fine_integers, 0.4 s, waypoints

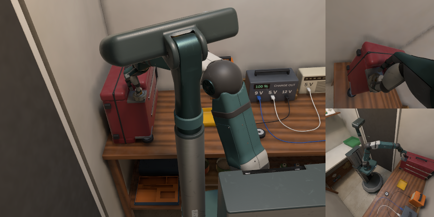R 536 352 1008, 0 0 -100, 82 58 0, 22, tips 15 21 124, 15 73 125, 6 44 74. Base. Camera -428 194 1643, 79 4 -61, -2 -99 -10
53569,35178,100813,14468,27856,31,2192,1506,2133,12415,1537,7287,12537,626,4363,7417,0,0,0

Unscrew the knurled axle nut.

57165,33321,100719,15303,27449,0,2242,1492,2167,12396,1549,7302,12543,622,4352,7385,4,1,5
